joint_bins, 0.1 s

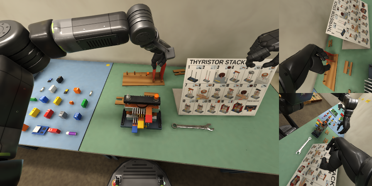R joints 140 70 -123 81 -41 96 104, 407 -404 317, 0 0 -100, 0 100 0, 17, tips 17 25 107, 17 69 108, 6 44 75, -10 40 66, -21 39 59. L joints 105 15 -88 95 73 -63 31, 504 -84 254, 16 7 -98, -62 78 -5, 20, tips 15 -28 125, 21 -64 126, 4 -64 125, -13 -64 122, -28 -66 109. Torso joints 259. Base. Head 0 48. Camera 105 -3 562, 62 0 -79, 0 -100 0

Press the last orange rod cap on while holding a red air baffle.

128 128 128 128 128 128 128 45 128 128 128 128 128 128 128 128 128 128 128 128 128 128 128 124 126 130 115 137 133 100 46 128 130 128 128 127 128 128 128 128 128 128 128 128 128 128 128 128 128 128 128 128
